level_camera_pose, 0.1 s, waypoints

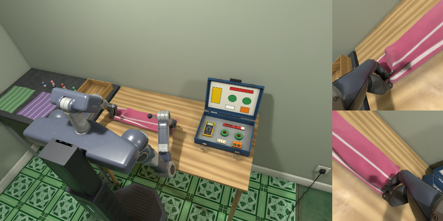R -109 1212 911, -7 97 -23, 29 24 93, 0, tips 15 35 124, 24 48 125, 6 48 125, -10 43 56, -22 42 51. L -505 1210 1072, -11 97 -22, -42 -25 -88, 0, tips 14 -36 125, 25 -47 125, 6 -50 125, -10 -43 56, -22 -42 51. Base. Camera 1250, -7 74 67, 99 10 0
R473803478493597477529524593000t500500500i500500500m500500500r500500500l500500500 L374802518489597478458475412000t500500500i500500500m500500500r500500500l500500500 B500500500

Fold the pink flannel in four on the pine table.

R471807474493597475529526592000t504529487i495485493m499486492l501499501 L373807515489597477458475413000t505467485i494514493m499514492l501501501
